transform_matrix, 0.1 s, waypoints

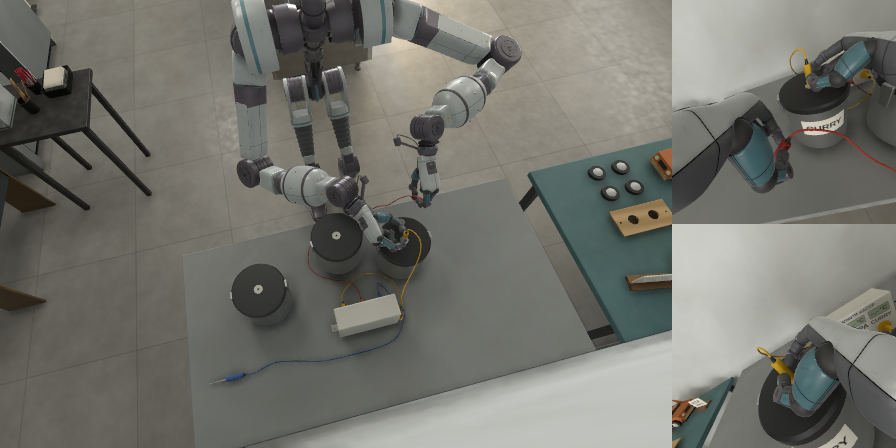R 736 124 184, 33 87 -36, 94 -34 3, 3, tips 26 42 134, 27 76 137, 9 55 78. L 595 216 142, 11 -22 -97, -99 -15 -8, 1, tips 24 -42 133, 27 -73 135, 9 -56 78. Base. Camera 1168 -157 1305, -43 6 -90, 24 97 -5
right matrix: 0.095 0.938 0.332 0.736 0.349 -0.344 0.872 0.124 0.932 0.033 -0.360 0.184; gripper: 0.003; thumb: 0.026 0.042 0.134; index: 0.027 0.076 0.137; middle: 0.009 0.055 0.078
left matrix: 0.124 -0.986 0.107 0.595 -0.964 -0.146 -0.223 0.216 0.235 -0.076 -0.969 0.142; gripper: 0.001; thumb: 0.024 -0.042 0.133; index: 0.027 -0.073 0.135; middle: 0.009 -0.056 0.078
base: 0.000 0.000 0.000

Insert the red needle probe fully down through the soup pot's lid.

right matrix: 0.089 0.938 0.335 0.733 0.359 -0.344 0.868 0.121 0.929 0.043 -0.367 0.187; gripper: 0.004; thumb: 0.026 0.040 0.133; index: 0.027 0.075 0.136
left matrix: 0.124 -0.986 0.108 0.595 -0.964 -0.146 -0.223 0.217 0.236 -0.076 -0.969 0.142; gripper: 0.000; thumb: 0.025 -0.047 0.131; index: 0.027 -0.069 0.133; middle: 0.008 -0.055 0.079
